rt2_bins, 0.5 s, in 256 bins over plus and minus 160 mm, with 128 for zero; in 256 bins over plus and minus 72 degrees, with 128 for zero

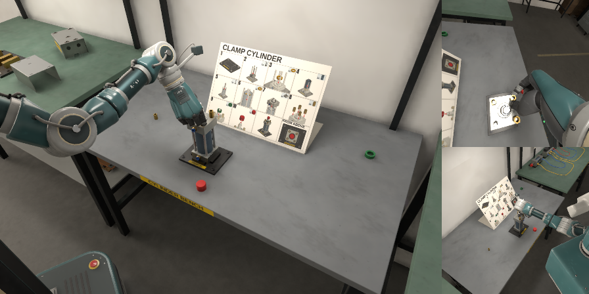R 653 -95 190, 34 17 -93, -6 -98 -20, 1, tips 13 35 124, 16 57 125, 6 46 63, -10 43 56, -22 42 51. Base. Camera 382 -809 771, 31 67 -67, 89 -46 -6

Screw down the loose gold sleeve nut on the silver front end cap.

0 130 127 128 128 128 195 238 118 103 138 124 149 137 128 128 128 128 128 128 128 128 128 128 128 128
